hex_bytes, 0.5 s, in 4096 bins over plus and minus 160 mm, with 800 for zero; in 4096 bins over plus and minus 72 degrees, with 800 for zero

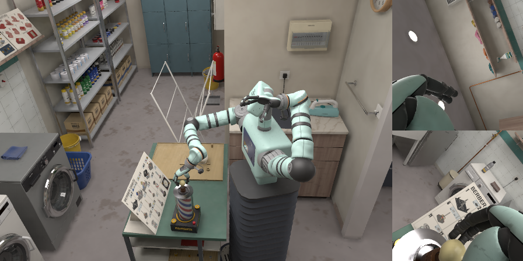R -138 1159 1185, 0 100 0, -99 0 -14, 33, tips 12 16 105, 20 62 105, 5 62 106. L 180 629 1013, -70 21 -68, 69 44 -57, 81, tips 13 10 103, 18 -89 104, 3 -90 105. Base. Camera 2340, -3 57 82, 100 6 0

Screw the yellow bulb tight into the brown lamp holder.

7F27FC8087FD7FB1BA97180080080080080080080080080080A7F07F2800800800000800800800800800800800800800800800800
